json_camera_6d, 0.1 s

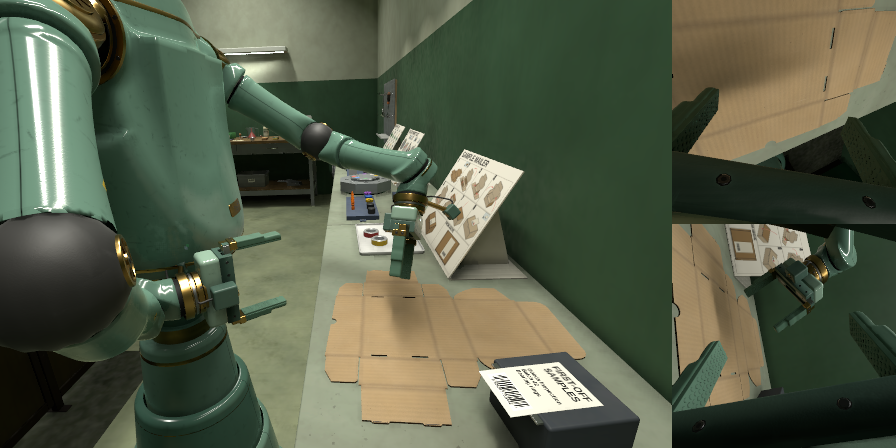R -102 78 611, 84 -20 50, -3 -95 -32, 110. L 128 94 714, -15 98 -13, -33 -18 -93, 110. Base. Camera 419, -3 -95 -31
{"right": {"position": [-0.102, 0.078, 0.611], "rotation": [-0.537, -0.254, 0.804, -0.031, -0.947, -0.320], "gripper": 0.110}, "left": {"position": [0.128, 0.094, 0.714], "rotation": [0.933, 0.097, -0.346, -0.327, -0.175, -0.929], "gripper": 0.110}, "base": [0.000, 0.000, 0.000]}

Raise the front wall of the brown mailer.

{"right": {"position": [-0.102, 0.078, 0.611], "rotation": [-0.538, -0.254, 0.804, -0.031, -0.947, -0.320], "gripper": 0.110}, "left": {"position": [0.125, 0.094, 0.686], "rotation": [0.914, 0.099, -0.393, -0.377, -0.146, -0.915], "gripper": 0.110}, "base": [0.000, 0.000, 0.000]}
